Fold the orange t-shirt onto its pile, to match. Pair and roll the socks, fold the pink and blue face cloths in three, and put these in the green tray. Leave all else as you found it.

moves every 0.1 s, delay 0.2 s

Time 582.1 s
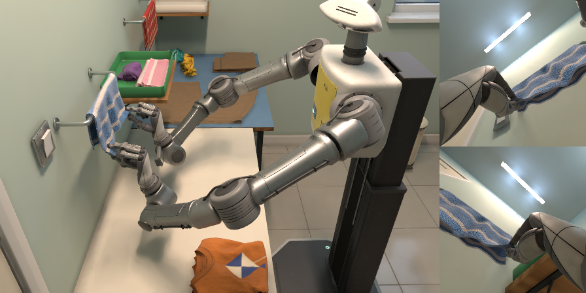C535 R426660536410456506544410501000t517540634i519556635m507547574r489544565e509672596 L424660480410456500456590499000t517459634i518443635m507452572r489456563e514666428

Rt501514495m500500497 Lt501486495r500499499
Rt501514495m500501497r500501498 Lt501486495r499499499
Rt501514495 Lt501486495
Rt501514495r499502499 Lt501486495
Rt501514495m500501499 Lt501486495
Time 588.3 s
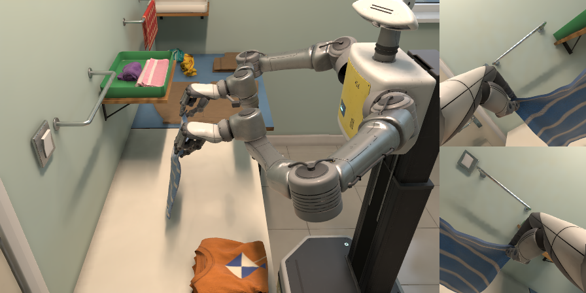C535 R473666541442582500418442499000t517540634i518555635m507549568r488547560e537657628 L473666484443582500582557501000t517459633i518443635m507451568r488454560e553632400

Rt501515495 Lt501486495
Rt501515495 Lt501486495
Rt501515495 Lt501486495
Rt501515495 Lt501486495
Rt501515495 Lt501486495
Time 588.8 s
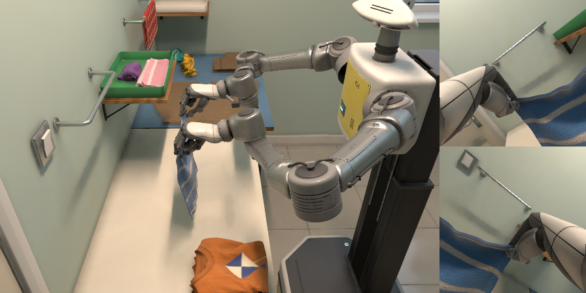C535 R472666541442582500418442499000t517540634i518555635m507549568r488547560e537657627 L473667484443582500582557501000t517459633i518443635m507451568r488454560e553632401

Rt501515495 Lt501486495
Rt501515495 Lt501486495
Rt501515495 Lt501486495
Rt501515495 Lt501486495
Rt501515495 Lt501486495
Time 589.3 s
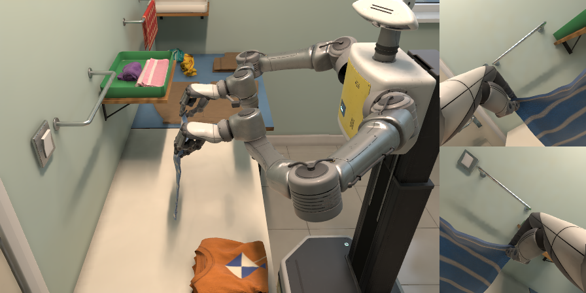C535 R472666541442582500418442499000t517540634i518555635m507549568r488547560e537657627 L473667484443582500582557501000t517459633i518443635m507451568r488454560e553632401

Rt501515495 Lt501486495
Rt501515495 Lt501486495
Rt501515495 Lt501486495
Rt501515495 Lt501486495
Rt501515495 Lt501486495
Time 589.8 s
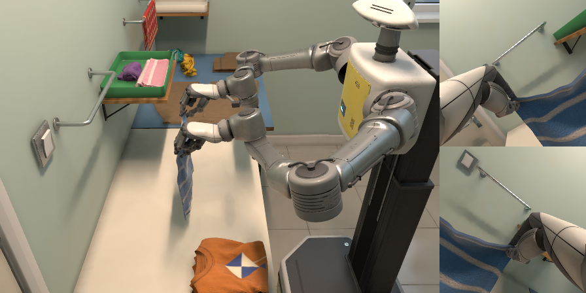C535 R472666541442582500418442499000t517540634i518555635m507549568r488547560e537657627 L473666484443582500582557501000t517459633i518443635m507451568r488454560e553632401

Rt501515495 Lt501486495
Rt501515495 Lt501486495
Rt501515495 Lt501486495
Rt501515495 Lt501486495
Rt501515495 Lt501486495
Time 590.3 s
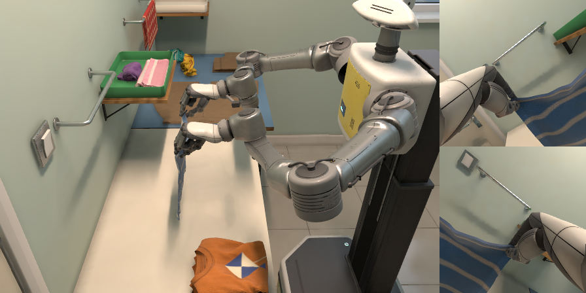C535 R472666541442582500418442499000t517540634i518555635m507549568r488547560e537657627 L473666484443582500582557501000t517459633i518443635m507451568r488454560e553632401

Rt501515495 Lt501486495
Rt501515495 Lt501486495
Rt501515495 Lt501486495
Rt501515495 Lt501486495
R501500501t501515495 L501500501t501486495
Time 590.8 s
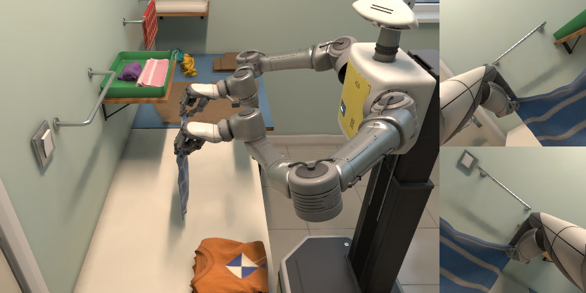C535 R473666541442582500418442499000t517540634i518555635m507549568r488547560e537657627 L473666484443582500582557501000t517459633i518443635m507451568r488454560e553632401

Rt501515495e501498500 Lt501486495e499499501
Rt501515495e502496500 Lt501486495e499497501
Rt501515495e503494500 Lt501486495e499495502
Rt501515495e504494500 Lt501486495e499496502
Rt501515495e504493500 Lt501486495e499495502
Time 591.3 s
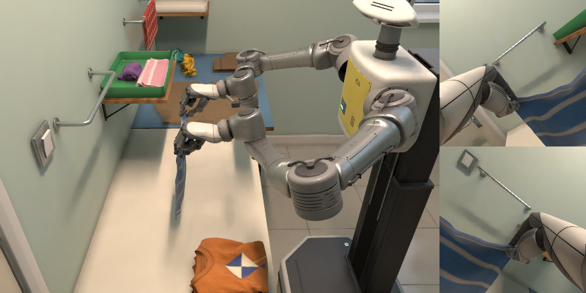C535 R472667541442582500418442499000t517540634i518555635m507549568r488547560e538656628 L473667484443582500582557501000t517459633i518443635m507451568r488454560e553631401

Rt501515495e504492500 Lt501486495e499494502
Rt501515495e504492500 Lt501486495e499494502
Rt501515495e504492500 Lt501486495e499494502
Rt501515495e504492499 Lt501486495e500494502
Rt501515495e505491499 Lt501486495e500494503
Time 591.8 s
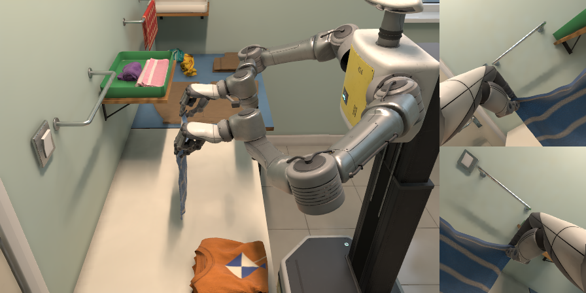C535 R472667541442582500418442499000t517540634i518555635m507549568r488547560e540652628 L473667484443582500582557501000t517459633i518443635m507451568r488454560e553628401

Rt501515495e505490499 Lt501486495e500492503
Rt501515495e505489499 Lt501486495e500492503
Rt501515495e504490499 Lt501486495e500493503
Rt501515495e503492499 Lt501486495e500495502
Rt501515495 Lt501486495
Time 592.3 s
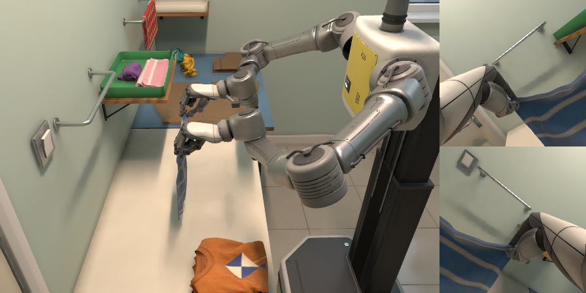C535 R472667541442582500418442499000t517540634i518555635m507549568r488547560e542647628 L473667484443582500582557501000t517459633i518443635m507451568r488454560e553624402

R501498501t501515495e501497499 L501498500t501486495e499497501
Rt501515495e500497499 Lt501486495
Rt501515495 Lt501486495
Rt501515495 Lt501486495
Rt501515495 Lt501486495
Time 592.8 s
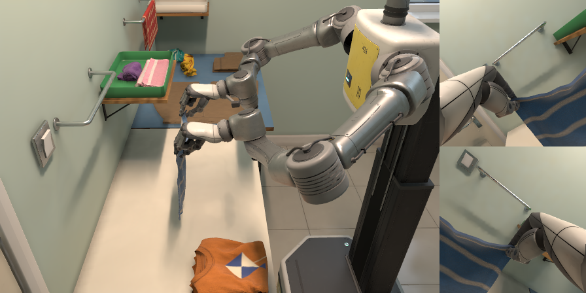C535 R472667541442582500418442499000t517540634i518555635m507549568r488547560e543644628 L473667484443582500582557501000t517459633i518443635m507451568r488454560e553622403

Rt501515495 Lt501486495
Rt501515495 Lt501486495
Rt501515495 Lt501486495
Rt501515495 Lt501486495
R507500500500500497500t501515495 L507499500500500497500t501486495
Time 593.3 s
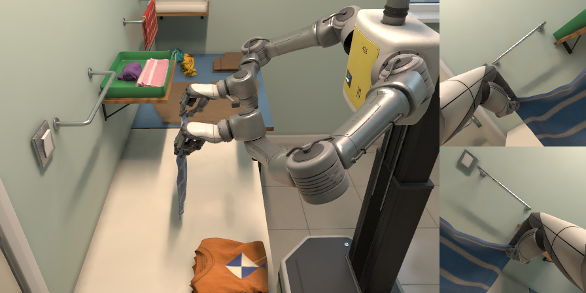C535 R472667541442582500418442499000t517540634i518555635m507549568r488547560e543644628 L473667484443582500582557501000t517459633i518443635m507451568r488454560e553622403

R518502499500500490500t501515495 L518502499500500490500t501486495
R526503499500500486500t501515495 L526503498500500486500t501486495
R529504499500500484500t501515495e498497499 L529504499500500484500t501486495
R529505499501500484500t501515495e497496498 L529504498500500484500t501486495e502483495
R528504499501500484500t501515495e497497497 L528504499500500484500t501486495e502482495
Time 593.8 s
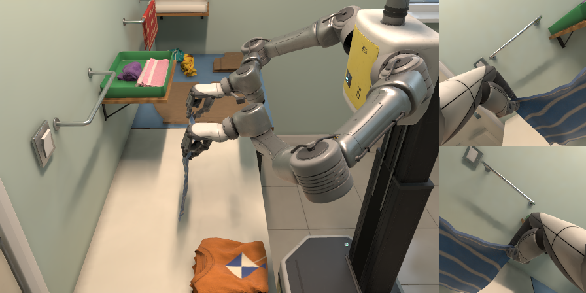C535 R480668541455589500411455499000t517540634i518555635m507549568r488547560e544645628 L481668483455589500589545501000t517459633i518443635m507451568r488454560e555619401

R528505499500500484500t501515495e498499497 L527505498500500484500t501486495e502483496
R528505499500500483500t501515495 L528505498500500484500t501486495
R528505499501500483500t501515495 L528505498500500483500t501486495
R528505499501500484500t502515495 L528504499500501483500t501486495
R528505499500500484500t502515495i503485494 L528505499500501484500t501486496
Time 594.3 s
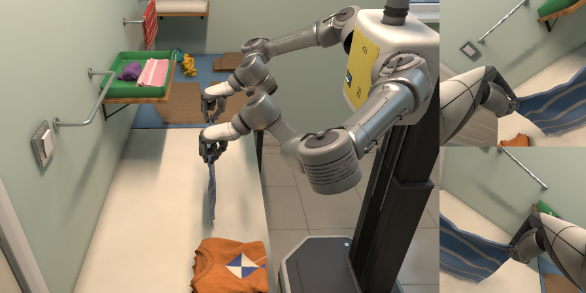C535 R496672540483599500401483499000t517540634i518555635m507549568r488547560e543644627 L496672481482598500598518501000t517459633i518443635m507451568r488454560e557611398

R527505499500500484500t502515495 L527505498500500484500t501487496
R522504499501500487500t501515495 L521503499500500487500t501487495
R511502500t501515495 L511501500t501487495
Rt501515495 Lt501487495
Rt501515495 Lt501486495
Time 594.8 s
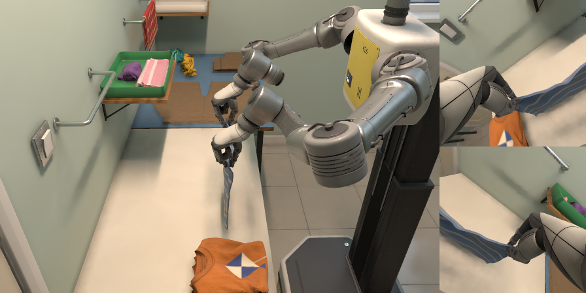C535 R510675539508600500400508499000t517541634i520556636m507549568r488547560e543646625 L510675480508600500600492500000t517458634i518443635m507451568r488454560e558606396

Rt501515495 Lt501486495
Rt501515495i500484493 Lt501486495
Rt501515495 Lt501486495
Rt501515495 Lt501486495
R497504501500500499500t501515495 L497504501500500499500t501486495
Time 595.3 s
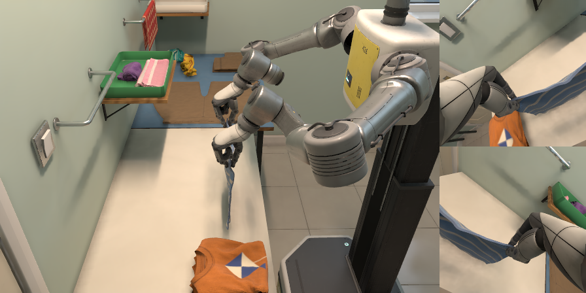C535 R510675539509600501400509499000t517541634i518556635m507549568r488547560e543646624 L510675480509600500600491500000t517458634i518443635m507451568r488454560e558605396

R492512501499500497500t501515495e501500502 L492512500500500497500t501486495
R488518501499500496500t501515495 L488518500500500496500t501486495
R486519501500501496500t501515495 L486519501500500496500t501486495e490507510
R486519501500501496500t501515495 L486518501500499497500t501486495e489506511
R487519501499500497500t501515495 L487518500500500497500t501486495
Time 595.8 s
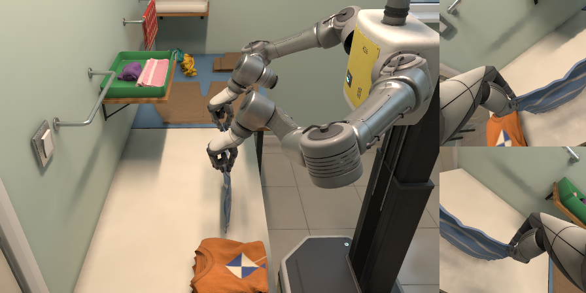C535 R506681539513599500401513499000t517541634i518556635m507549568r488547560e543646625 L506681480513599500599487500000t517458634i518443635m507451568r488454560e557607397

R487519501499500498500t501515495 L487519500500500497500t501486495
R486516501500500499500t501515495 L485516501t501486495
R485517500t501515495 L485517500t501486495
R484517500t501515495 L485517500t501486495
R484517500t501515495 L485516500t501486495
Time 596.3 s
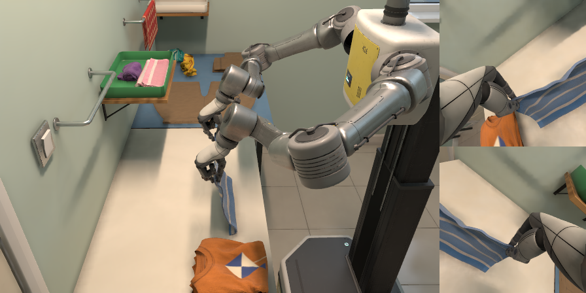C535 R498691539518598500402518500000t517541634i518556635m507549568r488547560e544649623 L498691480518598500598482501000t517458633i518443635m507451568r488454560e552611402

R485516501t501515495 L484516500t501486495
R485516501t501515495 L484517500t501486495
R484516501t501515495 L485516500t501486495
R484517500t501515495 L485516501t501486495
R485517500t501515495 L484516500t501486495e492509512
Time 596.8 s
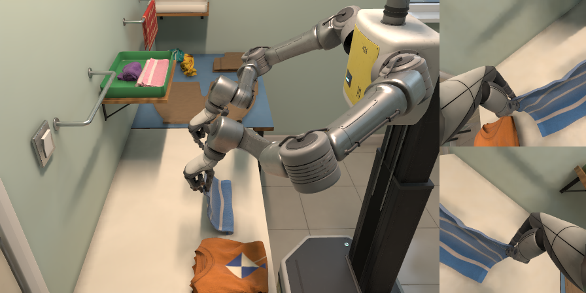C535 R489700539518598500402518500000t517541634i518556635m507549568r488547560e544651620 L489700480518598500598482501000t517458634i518443635m507451568r488454560e550618406

R485517501t501515495 L485517500t501486495
R485516501t501515495 L485516500t501486495
R485516500t501515495e497502491 L485516501500500501500t501486495
R484514500499500503500t501515495e497501491 L483514500500500502500t501486495
R483514501t501515495 L483514500500500503500t501486495
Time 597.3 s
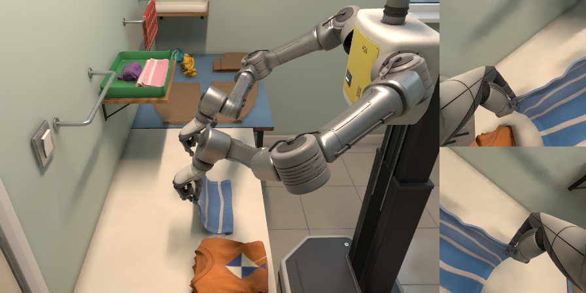C535 R480710539518598500402518499000t517541634i518556635m507549568r488547560e543653616 L480710480518598500598482501000t517458634i518443635m507451568r488454560e547623411

R483514501500500503500t501515495 L483513500499500504500t501486495
R483514500500500503500t501515495 L483514501t501486495
R482513500500500504500t501515495 L483514500500500503500t501486495
R482514500t501515495 L483514500500500503500t501486495
R483514500500500503500t501515495 L483514500500500503500t501486495
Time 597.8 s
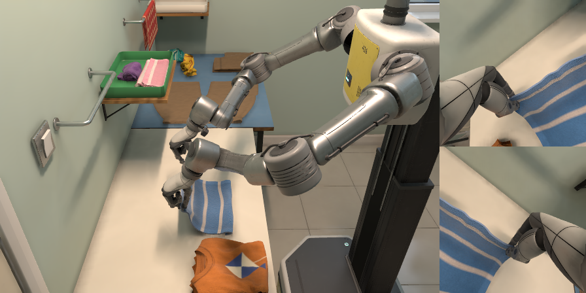C535 R470718539514599500401514499000t517541634i518556635m507549568r488547560e542655611 L471718480514599499599486501000t517458634i518443635m507451568r488454560e544629417

R483514500500500503500t501515495 L482513500500500504500t501486495e494511516
R484514501499500503500t502515495 L483514500t501486495
R484512501499500504500t502515495 L483512500500500504500t501486495
R484510501500500505500t502515495 L484510500500500504500t501486495
R484508500500500505500t502515495 L485508501500500504500t501486495
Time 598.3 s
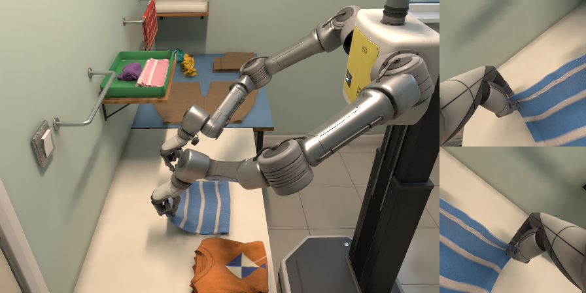C535 R460726539510599500401510499000t517541634i518556635m507549568r488547560e542656604 L461726480510600500600490500000t517458634i518443635m507451568r488454560e542635424

R485507500500500504500t502515495 L485507500500499505500t501486495
R485507501500501504500t502515495 L485507500500500505500t501486495
R485507500500501505500t502515495 L484507500500500505500t501486495
R489505500500500504500t502515495 L489505501t501486495
Rt502515495 L496502501t501486495
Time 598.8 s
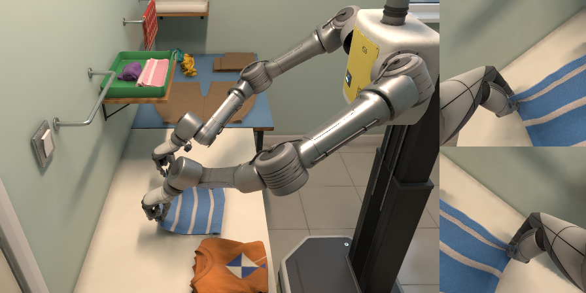C535 R451731539503600500400503500000t517541634i518556635m507549568r488547560e541658597 L451731480503600500600497500000t517458634i518443635m507451568r488454560e541641430

R500499501t502515495 Lt501486495
Rt502515495 Lt501486495
Rt502515495 Lt501486495
Rt502515495 Lt501486495
R500499501500500501500t502515495 L500499500500500501500t501486495
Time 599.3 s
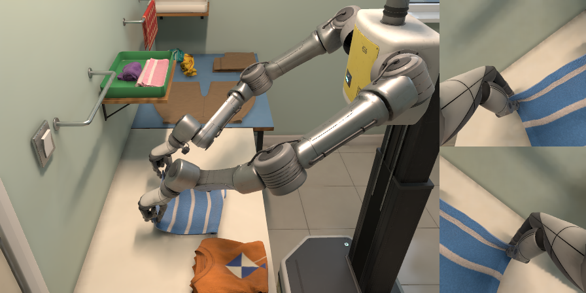C535 R448732539501600500400501499000t517541634i518556635m507549568r488547560e541658594 L449732480501600500600499501000t517458634i518443635m507451568r488454560e541643433

R496499501500500503500t502515495 L495499500500500503500t501486495
R492499500500500504500t502515495 L491499501500500505500t501486495
R490499500499500505500t502515495 L489499501500500505500t501486495
R489499501499500505500t502515495 L489499501500500505500t501486495
R489500501500500506500t502515495 L489499500500500505500t501486495
R489499500500500506500t502515495 L490499500499500506500t501486495
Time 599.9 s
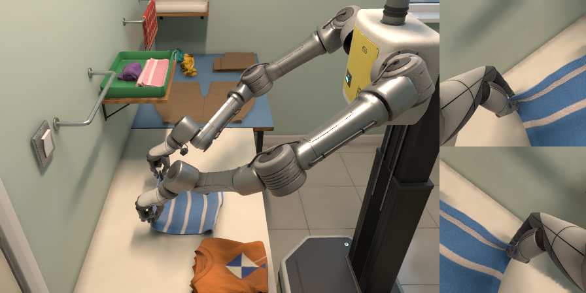C535 R445732538496600500400496499000t517541634i518556635m507549568r488547560e541659591 L445732480495600500600505501000t517458634i518443635m507451568r488454560e541645435

R489499500500500505500t502515495 L490500501499500506500t501486495
R490499501500500505500t502515495 L491500501500500505500t501486495
Rt502515495 L495499500t501486495
Rt502515495 L499498500t501486495
R502498501t502515495 Lt501486495
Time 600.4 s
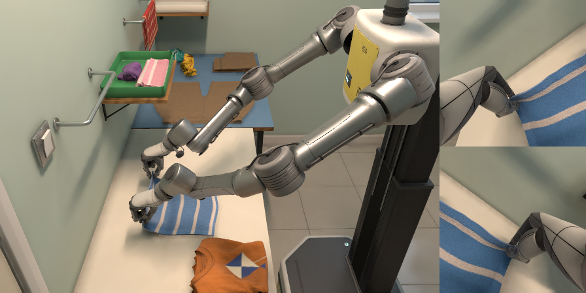C535 R438733538487599500401487499000t517541634i518556635m507549568r488547560e541659585 L438733480487599499599513501000t517459634i518443635m507451568r488454560e542650440

Rt502515495 Lt501486495
Rt502515495 Lt501486495
Rt502515495 Lt501486495e498499505
R508495501499500503500t502515495e500501511 L508495501499500503500t501486495
R516489501499500506500t502515495 L516489501497499506500t501486495
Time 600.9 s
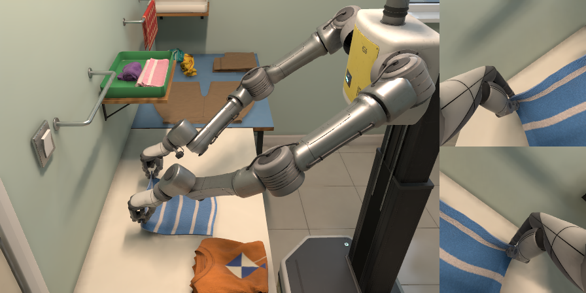C535 R437733538486599500401486499000t517541634i518556635m507549568r488547560e542659585 L438732480486599500599514501000t517459634i518443635m507451568r488454560e542650440

R521486503498500507500t502515495 L521486502497499508500t501486495
R522485502498500508500t502515495 L522485502497499508500t501486495
R521485501498500508500t502515495 L521486501497499508500t501486495e510503484
R520486501498499508500t502515495 L520487502497500508500t501486495
R521490501498499508500t502515495 L521490502497499508500t501486495
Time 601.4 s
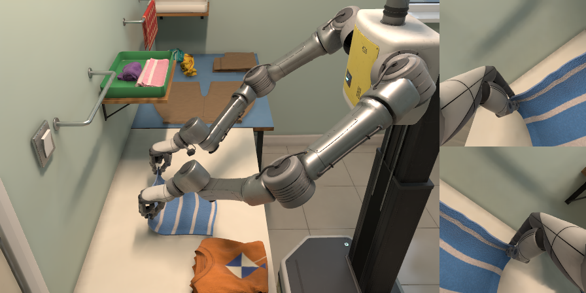C535 R445727539474597498403474500000t517541634i518556635m507549568r488547560e545662598 L445727480474597495597526501000t517459634i518443635m507451568r488454560e546651431

R523493501498499509500t502515495 L522494501497498508500t501486495
R524494501498500509500t502515495i503484494 L522495502497497509500t501486495
R524495502499500510500t502515495e515511514 L522495502496497510500t501486495
R524496501499499510500t502515494e515511513 L522496502496497510500t501486495e510510497
R524497501498499510500t502516494i500484493e517512511 L522496501497497509500t501486495
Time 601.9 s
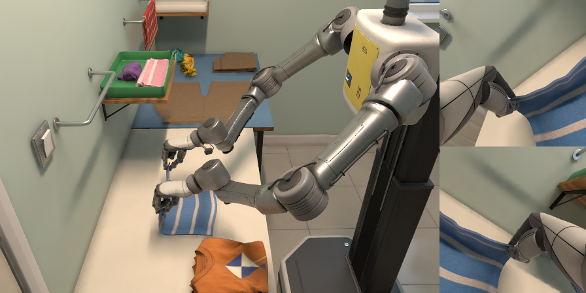C535 R455722539460591495408460500000t517541634i520555636m507549568r488547560e553669609 L455722480460591489591541503000t517459634i518443635m507451568r488454560e553655424

R519503501498499509500t502516494e516513506 L518503501497497509500t501486495
R513511500499499508500t501516494 L513511502497497508500t501486495
R510516500499499507500t501516494i494487494 L510517502497496507500t501486495
R509517501499499507500t501516495 L509517501498496507500t501486495
R507519501t502515495 L506519500t501486495
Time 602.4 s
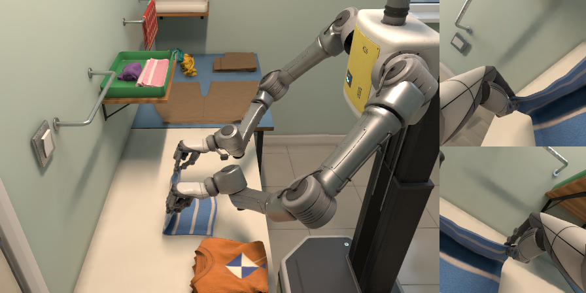C535 R464724539446584492416445500000t517541634i527552635m507549568r488547560e561675614 L463724480447583481584555505000t517459634i518443635m507451568r488454560e558661423

R504521501499500502500t501516495i502485494 L503521501499499502500t501486495
R501522500t502516494 L501522500t501486495
R501522500t502517494e499503489 L501521500t501486495e500507513
R501515500t502517494 L502514500t501486495
Rt502518494i503484494 L501505501t501486495
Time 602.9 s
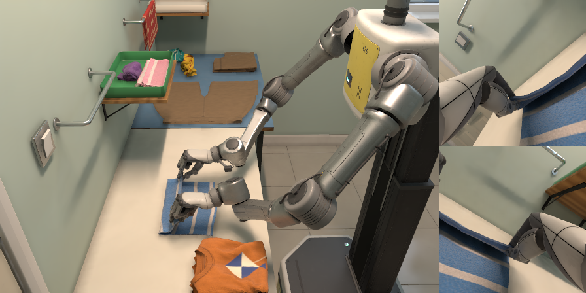C535 R466735539441580491420441500000t517540634i518554635m507549568r488547560e566680610 L465735480443579478580559506000t517459634i518443635m507451568r488454560e561669430

Rt502518494 Lt501486495
Rt502519494i503484493 Lt501486495
Rt502520494i503484493 Lt501486495
R501499501t502520493 Lt501486495
R503499501t502520493 L503498500t501486495
R506498501t502520493i503483493 L506498500t501486495
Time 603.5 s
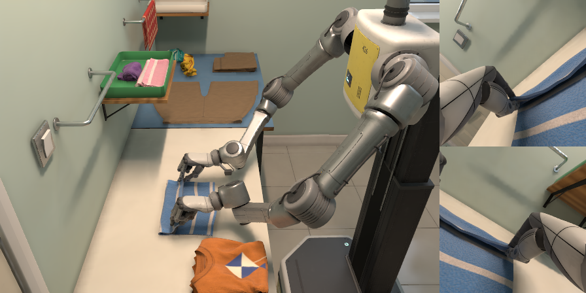C535 R466737539441580491419441500000t517539635i518553635m507549568r488547560e565681609 L465738480443579478580559506000t517459634i518443635m507451568r488454560e561670432

Rt502517495i502487495m500499502r501499502 Lt501489496i502511496m500501502r501500502
R502497500t502512497i501495498m500499507r501499505 L502498500t500495499i500503499m500502504r501501506
R499497500t500503499i499505500m500499508r501496508 L499497500t499503501i499494501m500503508r501503510
R498497500t501505500i499504501m500500507r500499507 L498497500t500501501i500495501m500501509r500502508
R498498500t500502499i499503499m500500506r500499506 L498497500t499505500i499492500r500501505
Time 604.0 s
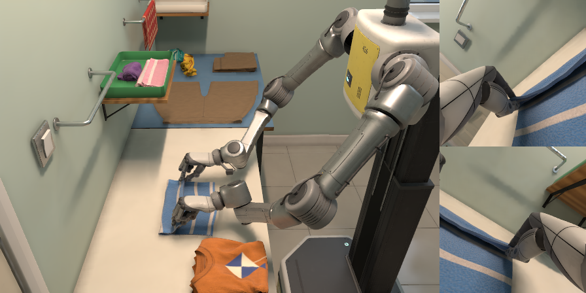C535 R467737539441580491419441500000t517540635i518554635m507548570r489546562e566681609 L466737480443579478580559506000t517459634i518443635m507452570r489454562e562670431

R499497500i500501499m500499504r500500504 L499497500t500501500i500498500m500499504
R499497500t500497499i500504499m500500503 L499497500t499503500i499497500r500500501
R499497500t500499499i500502499 L499497500t500501500i500499500
R499497500t499496500i499504500 L499497500t499505500i499496500m500500501
R499497500t499494500i499505500 L499497500t499507500i499493500
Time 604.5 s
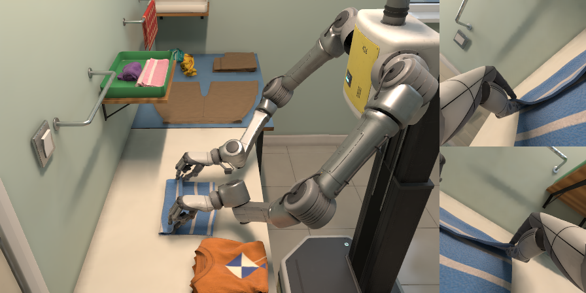C535 R466736539441580491419441500000t517541634i517561635m507547580r490544571e565680609 L465736480443579478580559506002t516463634i517436636m507453579r489456571e561670431

R505497501t498491500i499508500 L505497500
R513498501t498491500i499508500 L513498501
R519498501t499494500 L518498501t500502500i500498500
R520498500500500500500t500499500i500501500 L519498501t500499500i500501500e505500493
R520497500501500496500t500498500i500502500 L520497500501501496500t500502500i500498500
